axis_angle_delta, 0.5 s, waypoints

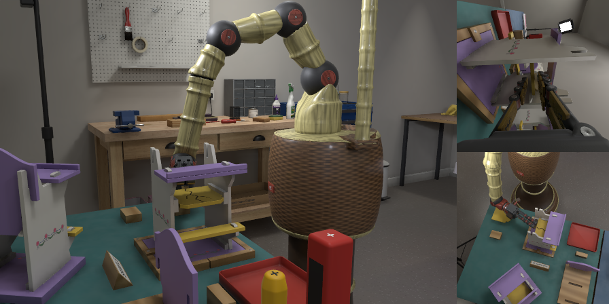R 534 310 143, 8 100 0, 0 0 100, 24. Camera 639 1286 419, -21 -96 -19, -98 22 0

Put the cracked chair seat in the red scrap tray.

position: 0.2 2.4 -0.1; rotation: 0.43 -0.06 -0.90 0.4; gripper: 2.4
